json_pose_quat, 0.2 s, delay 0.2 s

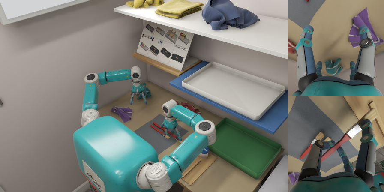R 432 -2 75, 0 0 -100, -100 0 0, 11, tips 0 -13 122, 78 0 121, 0 12 123, -81 0 119. L 488 354 141, 0 0 -100, -100 -1 0, 126, tips 0 73 123, 73 0 123, 0 -73 123, -73 0 123. Base. Camera -340 -722 1153, 51 62 -59, 73 -68 -8
{"right": {"position": [0.432, -0.002, 0.075], "rotation": [0.002, 0.708, -0.706, 0.001], "gripper": 0.011, "thumb": [0.000, -0.013, 0.122], "index": [0.078, 0.000, 0.121], "middle": [0.000, 0.012, 0.123], "ring": [-0.081, 0.000, 0.119]}, "left": {"position": [0.488, 0.354, 0.141], "rotation": [0.000, -0.710, 0.705, 0.000], "gripper": 0.126, "thumb": [0.000, 0.073, 0.123], "index": [0.073, 0.000, 0.123], "middle": [0.000, -0.073, 0.123], "ring": [-0.073, 0.000, 0.123]}, "base": [0.000, 0.000, 0.000]}

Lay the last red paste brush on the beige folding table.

{"right": {"position": [0.439, 0.082, 0.073], "rotation": [0.000, 0.708, -0.706, 0.002], "gripper": 0.000, "thumb": [0.000, -0.001, 0.115], "index": [0.076, 0.000, 0.122], "middle": [0.000, -0.006, 0.113], "ring": [-0.078, 0.000, 0.121]}, "left": {"position": [0.487, 0.354, 0.141]}}
